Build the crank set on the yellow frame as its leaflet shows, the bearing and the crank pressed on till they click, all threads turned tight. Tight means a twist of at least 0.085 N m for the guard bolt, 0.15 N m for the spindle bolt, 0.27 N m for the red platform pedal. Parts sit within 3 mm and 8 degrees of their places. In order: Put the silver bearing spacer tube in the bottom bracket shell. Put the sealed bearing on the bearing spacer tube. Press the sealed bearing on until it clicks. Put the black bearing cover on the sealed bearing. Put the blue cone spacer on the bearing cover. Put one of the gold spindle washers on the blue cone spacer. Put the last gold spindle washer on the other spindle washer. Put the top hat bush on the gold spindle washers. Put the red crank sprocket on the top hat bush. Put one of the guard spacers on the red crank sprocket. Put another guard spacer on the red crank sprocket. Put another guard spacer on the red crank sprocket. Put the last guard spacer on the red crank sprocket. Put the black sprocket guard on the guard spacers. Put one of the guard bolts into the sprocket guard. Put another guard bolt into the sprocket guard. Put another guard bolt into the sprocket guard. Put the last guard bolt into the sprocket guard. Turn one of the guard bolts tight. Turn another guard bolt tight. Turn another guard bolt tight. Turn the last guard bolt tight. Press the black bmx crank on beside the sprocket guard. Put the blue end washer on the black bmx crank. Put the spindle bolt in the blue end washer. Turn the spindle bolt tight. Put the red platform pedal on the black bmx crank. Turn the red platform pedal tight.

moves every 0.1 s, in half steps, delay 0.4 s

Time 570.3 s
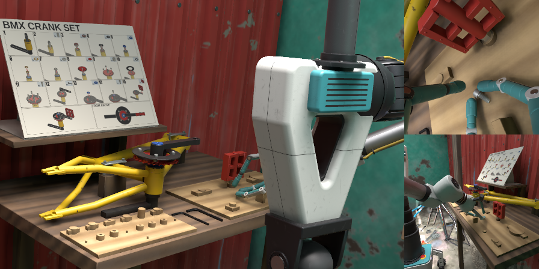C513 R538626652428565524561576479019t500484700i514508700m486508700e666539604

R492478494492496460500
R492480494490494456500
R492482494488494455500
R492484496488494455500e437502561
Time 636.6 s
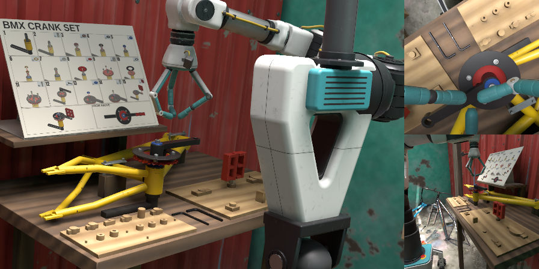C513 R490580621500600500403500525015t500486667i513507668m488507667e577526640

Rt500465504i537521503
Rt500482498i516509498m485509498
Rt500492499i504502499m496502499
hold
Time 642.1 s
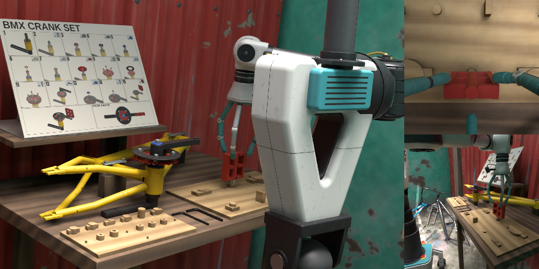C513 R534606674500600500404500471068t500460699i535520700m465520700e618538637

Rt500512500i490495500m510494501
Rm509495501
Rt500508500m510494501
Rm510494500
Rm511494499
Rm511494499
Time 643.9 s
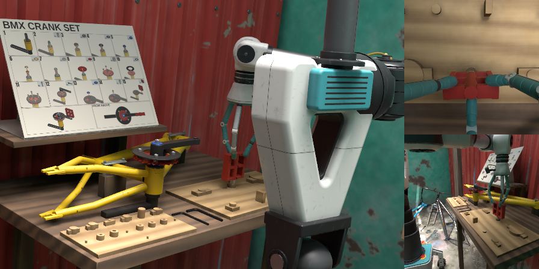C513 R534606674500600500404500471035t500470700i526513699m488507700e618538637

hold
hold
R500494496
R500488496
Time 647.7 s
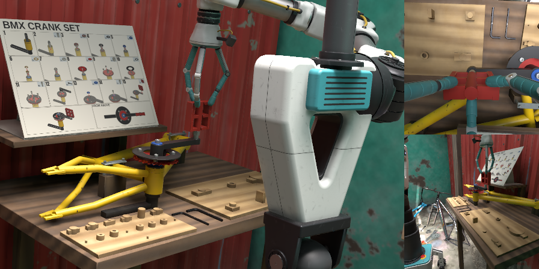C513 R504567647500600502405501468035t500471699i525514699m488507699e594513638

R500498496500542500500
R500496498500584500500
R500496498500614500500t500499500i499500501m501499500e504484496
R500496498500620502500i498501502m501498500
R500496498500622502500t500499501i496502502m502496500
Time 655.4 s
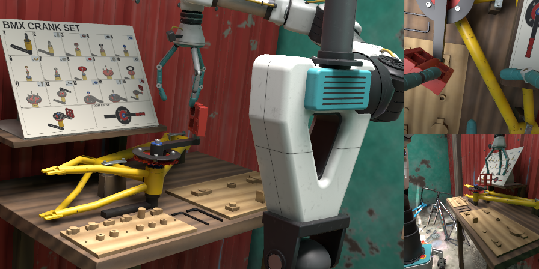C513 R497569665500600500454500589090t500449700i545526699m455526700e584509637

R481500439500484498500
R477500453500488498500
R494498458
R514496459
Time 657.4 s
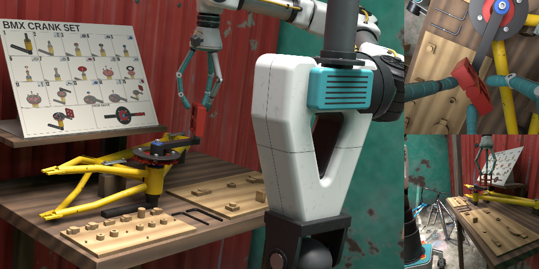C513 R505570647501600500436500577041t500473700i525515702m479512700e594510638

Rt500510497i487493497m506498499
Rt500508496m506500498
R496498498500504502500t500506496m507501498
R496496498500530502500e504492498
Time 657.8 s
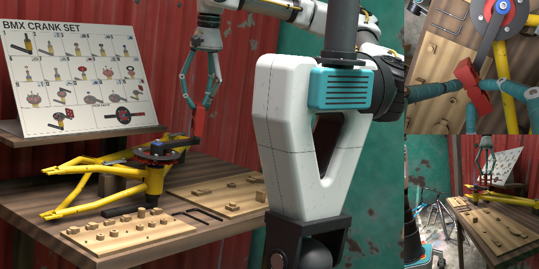C513 R505570647501600500436501577027t500480700i515509702m480510700e594510638

R498496496500560502500
R498496496500582500500
R498496496500588500500
R496496498500590500500e506488496
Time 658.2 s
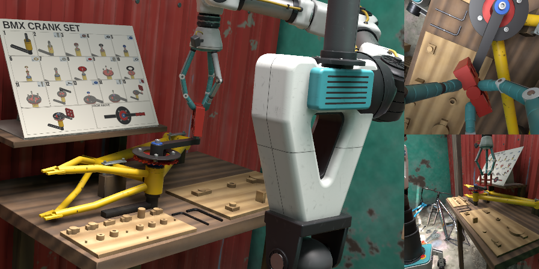C513 R505570647500600500440500580027t500478698i514508702m480509699e595509637

R496496498500586500500
R496496498500570500500
R494496498502550500500t500500502m497500501
R494496500502536500500t500502503m493500502
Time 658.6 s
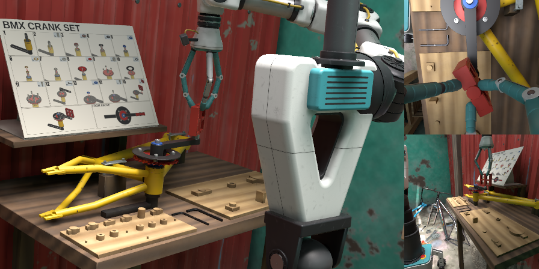C513 R505570646500600500481500598027t500478698i515508702m481510699e595508637

R492496500500530502500t500505502
R492498500500524502500t500506501m499500500
R492498500500520502500t500507499m502500500
R492500502502516500500t500507496m503500499
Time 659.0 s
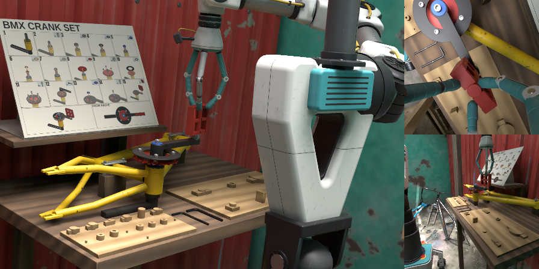C513 R506569646500600500522500598031t500476700i518506703m480511700e595505636

R490500503502514500500
R490498503502514500500
R490498503502514502500
R492498502502514502500
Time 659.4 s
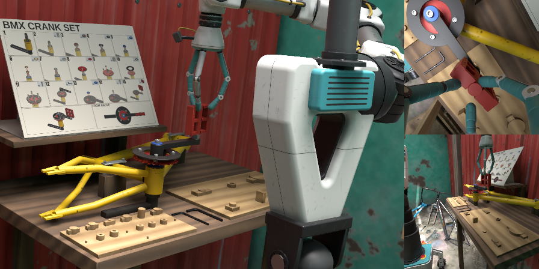C513 R506569646500600499533501594031t500478701i520507703m480511700e596505636

R492498504500512502500
R492498504500512502500
R492498504500514500500
R492498502502514500500
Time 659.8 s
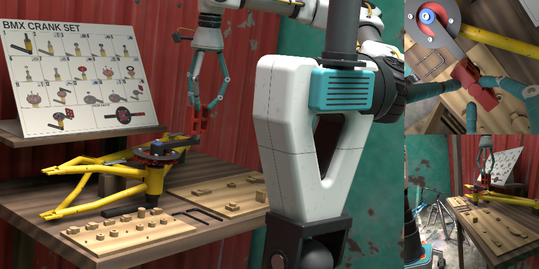C513 R506570646500600500538500592030t500478699i520507703m481511699e595505636

R490498503502514500500
hold
hold
hold
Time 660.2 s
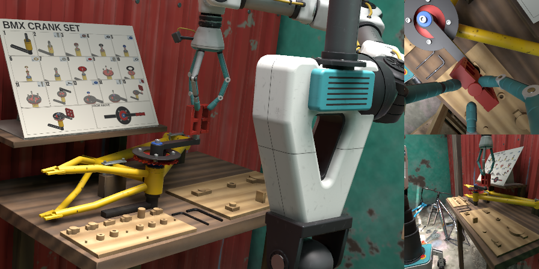C513 R506570646500600499543500590030t500478699i520506703m481511699e595505636

R490496507500492502500t500505499i487497497e506500500
R490496507500478502500t500502500i495499499e506500500
R492496504500468502500t500499500i501500500
R492494502502468502500t500499500i502501500m499501500
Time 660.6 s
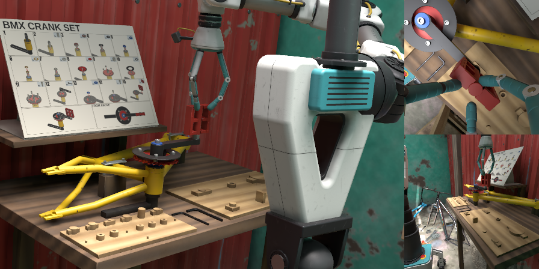C513 R506570646501600500546500589030t500478699i520506703m481511699e595505636

R494490500502478502500t500499499i503501500m498501500
R494482500t500498500i503502500m497502500
R496468498t500495500i504503499m495503500
R498452496500500500500t500489499i509508497m491505500
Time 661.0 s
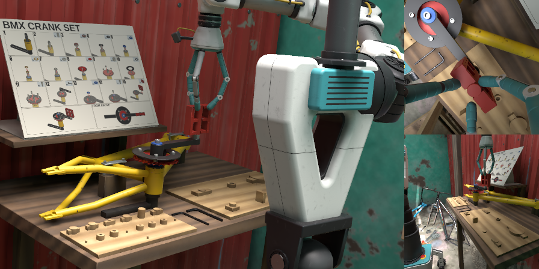C513 R505569646500600500529500596032t500476700i521507703m481511699e595505636

R508428492t500484499i512511497m487507500
R521412483t500487500i511510498m487507500
R544412468t500495500m493504500e537466484
R564426454t500501500i502502499m499501500
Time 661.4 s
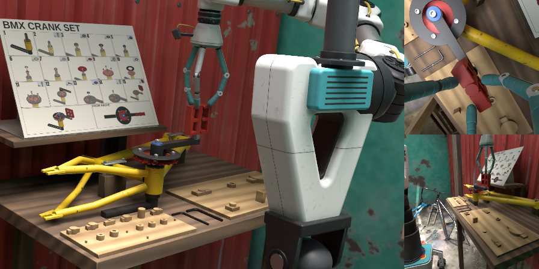C513 R504566647500600500525500597042t500471700i525509703m476514699e595504636

R577444444t500502500m501500500
R583456441i499500500
R585462439
R585464439
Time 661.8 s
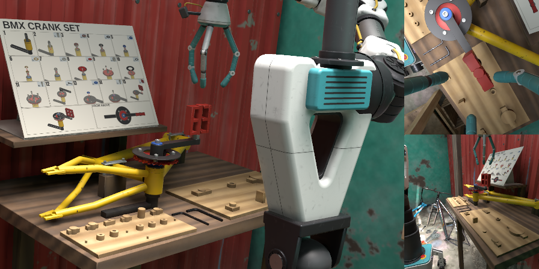C513 R511551642500600500525500597072t500457699i537521700m463521699e600498633

R573468446e567500480
R558476457e553500483
R536484470
R523488479
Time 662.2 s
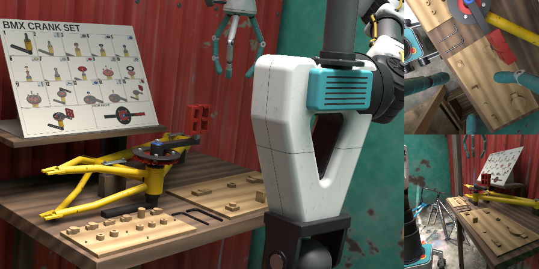C513 R526543632499600500525500597070t500459699i536521700m464521699e614497630

R511492487
hold
hold
hold
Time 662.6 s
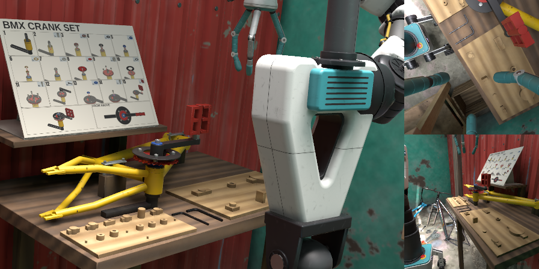C513 R535540626500600500525500597070t500459699i536521700m464521699e621496628

hold
hold
hold
hold
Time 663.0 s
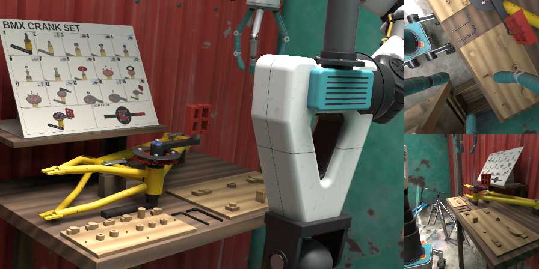C513 R536540625500600500525500597070t500459699i536521700m464521699e622496627

hold
hold
hold
hold
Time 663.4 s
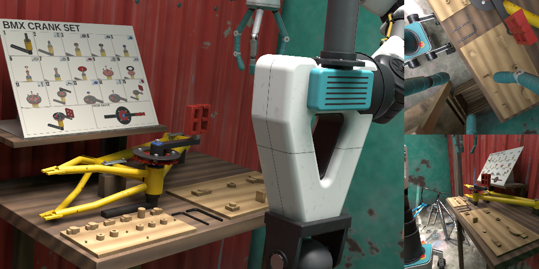C513 R536540625500600500525500597070t500459699i536521700m464521699e622496627

hold
hold
hold
hold
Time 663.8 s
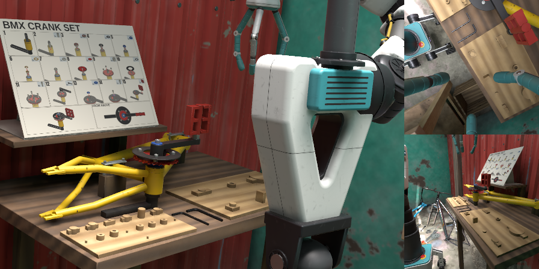C513 R536540625500600500525500597070t500459699i536521700m464521699e622496627

done
